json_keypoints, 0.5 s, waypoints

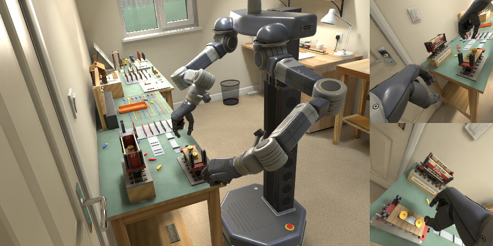R 450 160 170, -1 -1 -100, 100 -4 -1, 15, tips 15 25 124, 15 69 125, 7 43 74, -10 41 66, -21 39 60. L 431 468 142, 5 -40 -92, -83 49 -25, 29, tips 16 -24 124, 23 -69 125, 6 -69 125, -10 -40 66, -22 -39 59. Base. Camera 692 1175 719, -22 -87 -43, -95 29 -11
{"right": {"points": [450.7, 160.1, 290.2, 431.9, 160.3, 170.4, 467.4, 158.7, 170.1], "thumb": [14.7, 25.4, 123.9], "index": [14.9, 68.6, 125.1], "middle": [6.7, 43.2, 74.1], "ring": [-9.7, 40.5, 65.7], "little": [-21.3, 39.3, 59.9]}, "left": {"points": [425.7, 516.1, 251.7, 410.5, 480.3, 135.5, 451.8, 456.2, 148.1], "thumb": [15.6, -24.4, 124.0], "index": [23.4, -69.1, 125.2], "middle": [5.7, -68.8, 124.7], "ring": [-10.1, -40.1, 66.0], "little": [-21.7, -38.8, 59.4]}, "base": [0.0, 0.0, 0.000]}

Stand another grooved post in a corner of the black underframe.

{"right": {"points": [538.0, -17.5, 277.8, 519.2, -17.5, 158.0, 554.6, -18.4, 157.6], "thumb": [14.9, 26.1, 123.9], "index": [14.7, 68.4, 125.0], "middle": [6.6, 43.3, 74.3], "ring": [-9.7, 40.5, 65.3], "little": [-20.9, 38.6, 59.6]}, "left": {"points": [425.4, 516.3, 251.5, 410.3, 480.4, 135.3, 451.6, 456.3, 147.9], "thumb": [15.7, -24.2, 124.0], "index": [23.4, -68.3, 125.2], "middle": [5.8, -68.9, 124.7], "ring": [-10.2, -40.0, 66.0], "little": [-21.4, -38.8, 59.5]}, "base": [-0.1, -0.2, 0.000]}
